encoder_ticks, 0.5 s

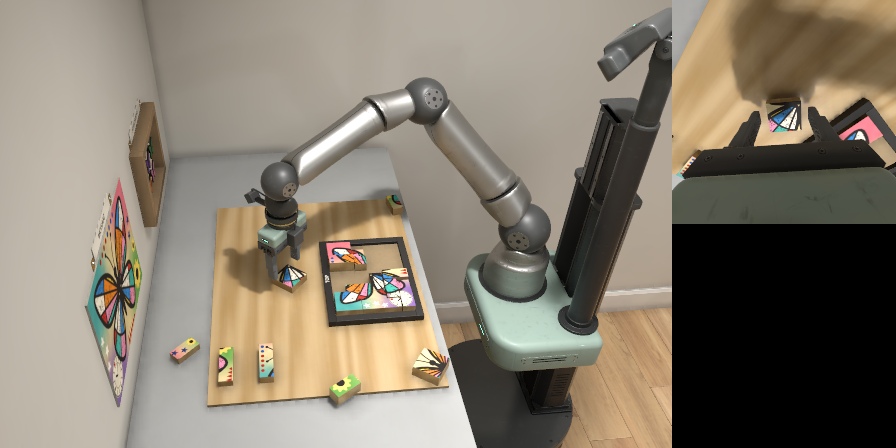R joints 32 40 57 87 -35 72 70, 594 46 55, 0 0 -100, -65 -76 0, 68. Torso joints 308. Base. Camera 597 1153 1066, -8 -77 -63, -100 10 1
2412,2503,2701,3034,1653,2872,2849,68,308,0,0,2048

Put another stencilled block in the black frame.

2410,2509,2691,3048,1647,2852,2854,68,308,0,0,2048
